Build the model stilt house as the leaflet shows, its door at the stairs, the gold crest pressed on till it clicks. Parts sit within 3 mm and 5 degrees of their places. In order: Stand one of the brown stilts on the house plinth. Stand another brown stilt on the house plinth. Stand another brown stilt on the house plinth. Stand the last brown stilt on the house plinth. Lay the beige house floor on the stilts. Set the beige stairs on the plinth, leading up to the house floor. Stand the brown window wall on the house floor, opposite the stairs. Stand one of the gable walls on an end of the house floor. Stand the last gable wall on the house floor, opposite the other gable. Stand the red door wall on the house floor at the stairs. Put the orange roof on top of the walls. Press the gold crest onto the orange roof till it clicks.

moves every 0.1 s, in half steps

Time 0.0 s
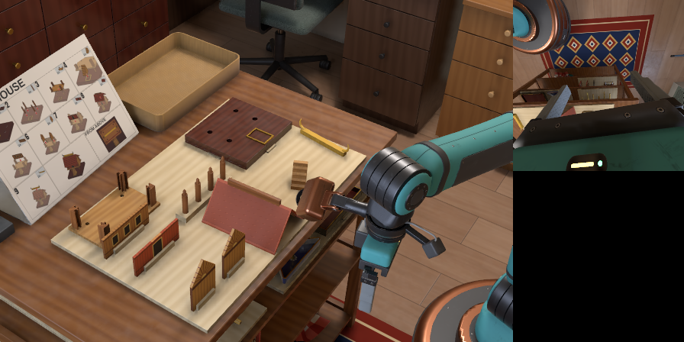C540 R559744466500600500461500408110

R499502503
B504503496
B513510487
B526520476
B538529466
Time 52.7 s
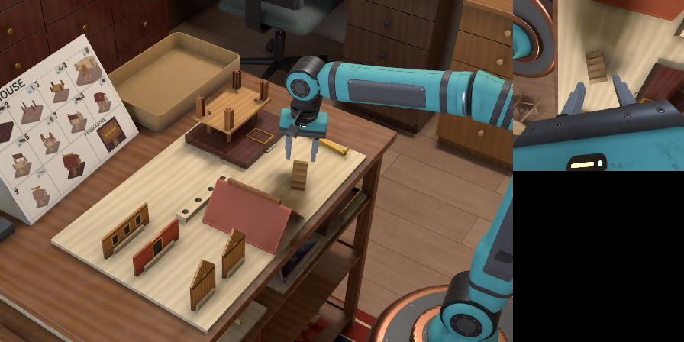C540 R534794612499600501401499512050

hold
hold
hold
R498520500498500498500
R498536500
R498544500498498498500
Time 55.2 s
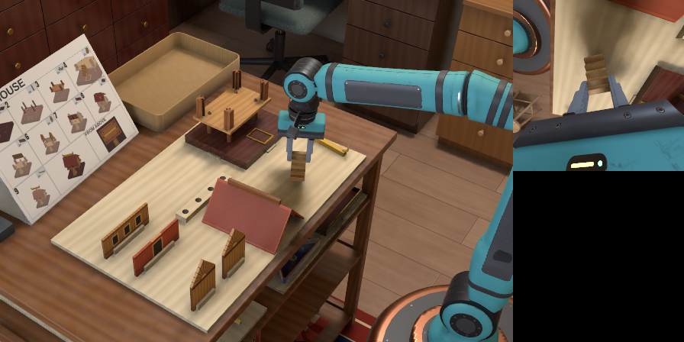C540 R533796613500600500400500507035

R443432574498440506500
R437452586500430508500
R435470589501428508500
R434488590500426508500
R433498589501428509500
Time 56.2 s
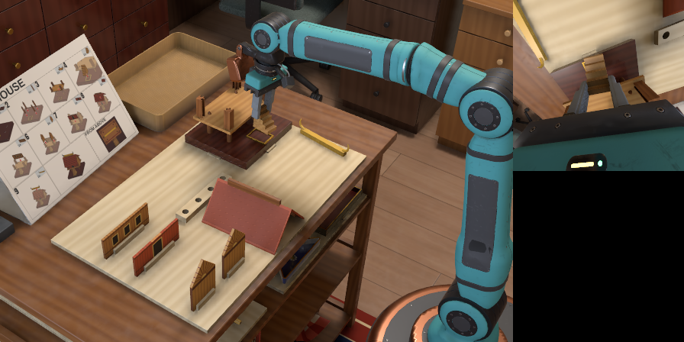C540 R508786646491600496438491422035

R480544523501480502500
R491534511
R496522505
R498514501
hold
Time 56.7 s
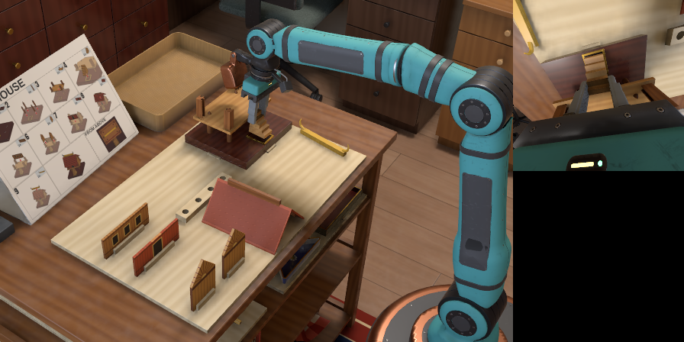C540 R506792649491599496445491417035

R498506501
hold
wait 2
R498504501
R497508499501500502500
R497512499499500503500
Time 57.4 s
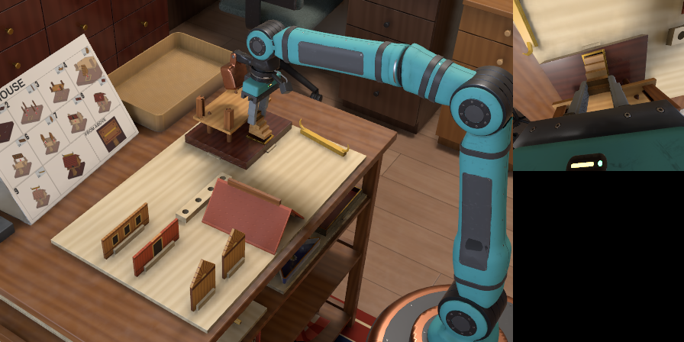C540 R506793649490599496445491417035

R497514499
hold
R498508501
R501506502
hold
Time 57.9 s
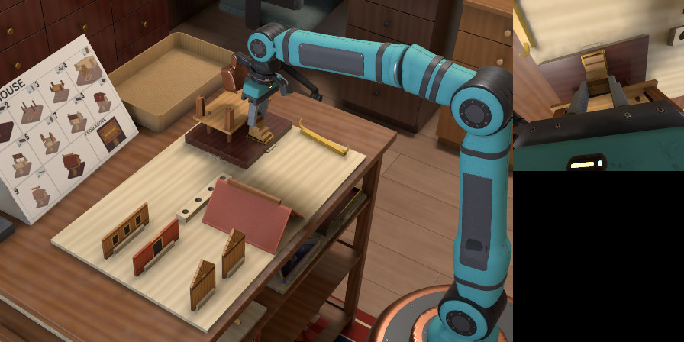C540 R506794649489599496445491417035

R502504503
R501506502501500497500
R498506501503500493500
R497508499505500489500
R494510499506500487500
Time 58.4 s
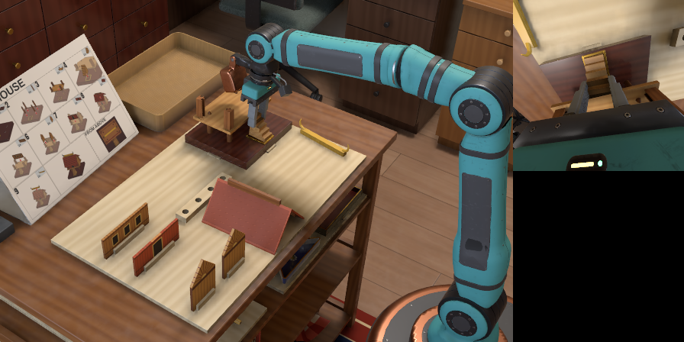C540 R506795649493600498445494417035

R493512500505500485500
R492514498503500486500
hold
R496508501
hold
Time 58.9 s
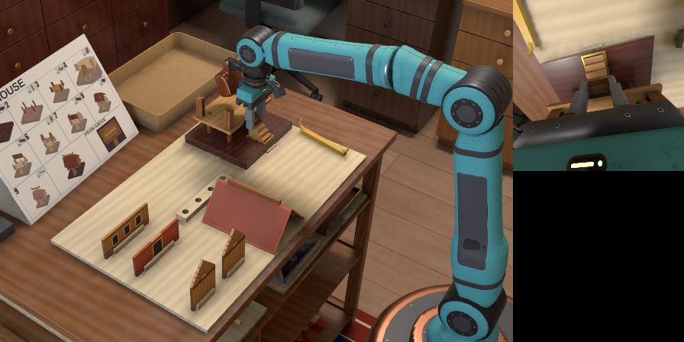C540 R505796649500600500445499416035

hold
R498506501500500500513
hold
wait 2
R498496501
R498482501
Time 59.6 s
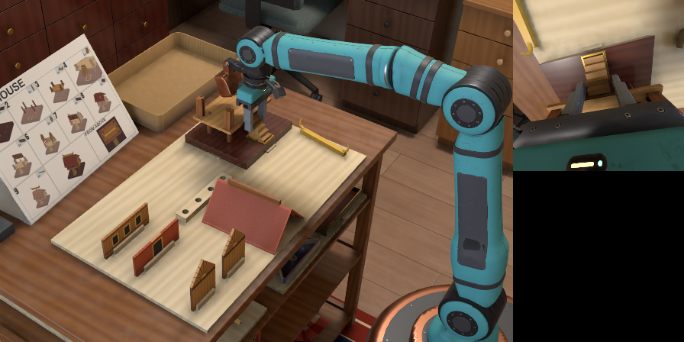C540 R505796649500600500445500416048

R498456501
R498426501
R497402499
R493392493500496500500
R482400480500490500500
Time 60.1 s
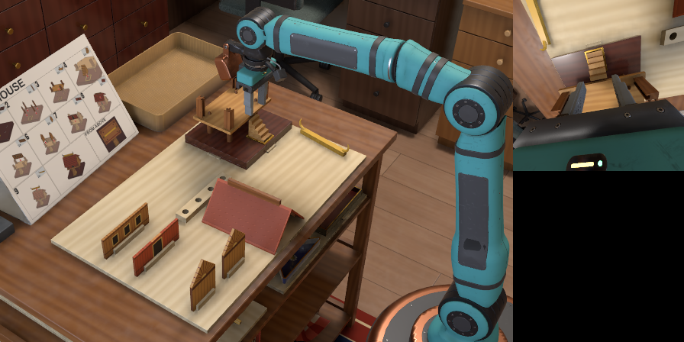C540 R505783649500600500445499416048

R464420456500478500500
R445444428500466500474
R426468402500452500500
R413486385500444500500
R407498377499440498500
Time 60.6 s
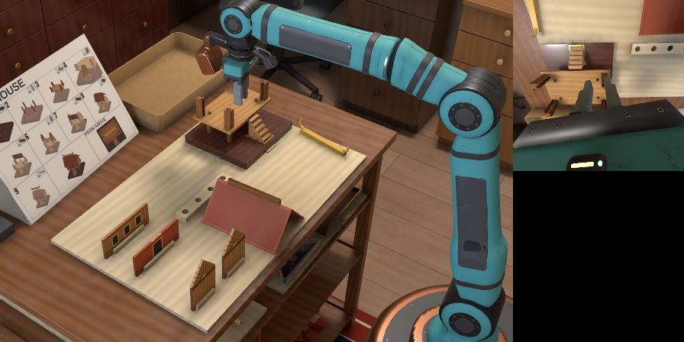C540 R496769636499600500464500407022

R404504374500438500500
R403506373498438500500
R404504373498438500500
R404506376498438500500
R403504375498438500500
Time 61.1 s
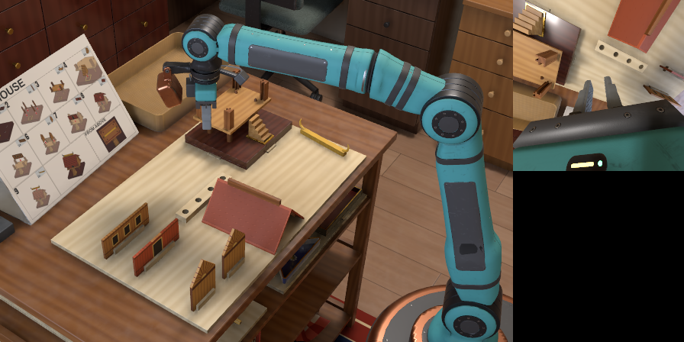C540 R475768607500600500512500401022

R404504374498438500500
R404506374498438500500
R402510374498438501500
R404518375497438501500
R406534377499440502500
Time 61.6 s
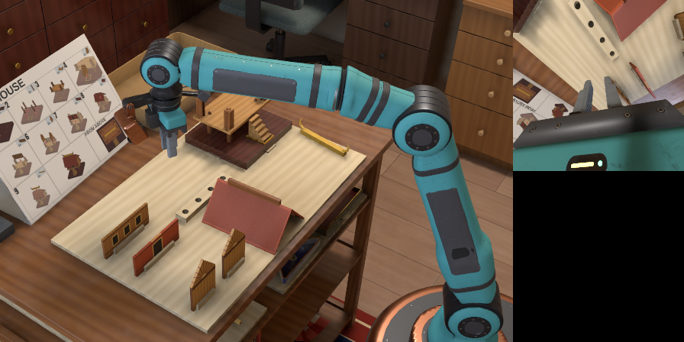C540 R457769583500600500550500413022

R408556380500442500500
R414580386500444500500
R423594400499450499500
R438596419497460500500
R454584442498470501500
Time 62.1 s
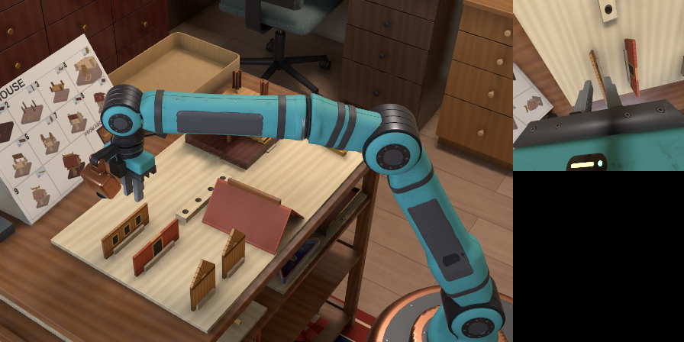C540 R438784558501600500581500442022

R473564465498482501500
R486542483498490501500
R495524496
R497514499
hold
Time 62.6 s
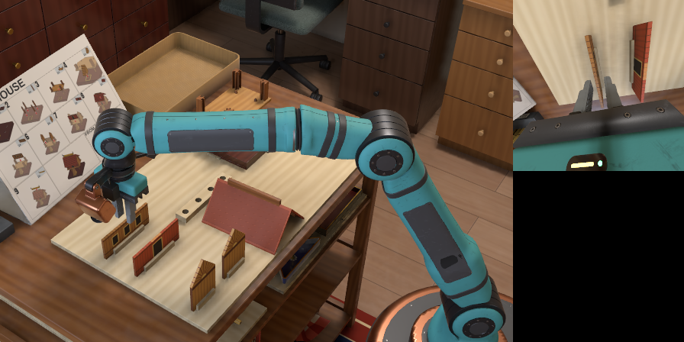C540 R434792553500600500586500449022

hold
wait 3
R500504504
R501502506
hold
hold
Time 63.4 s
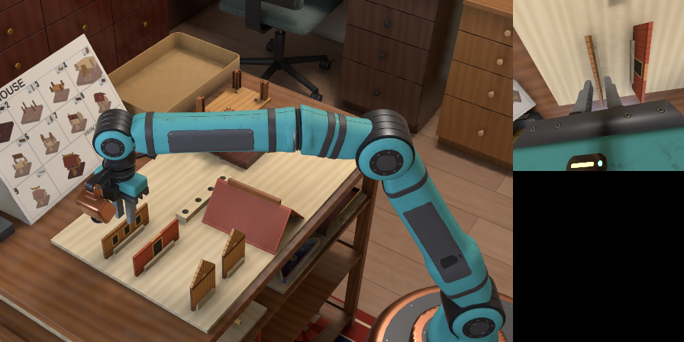C540 R434793553500600500586500449022

hold
R498506504500502500514
R496510505500506500500
R496514505500508500500
R496516505500508500500
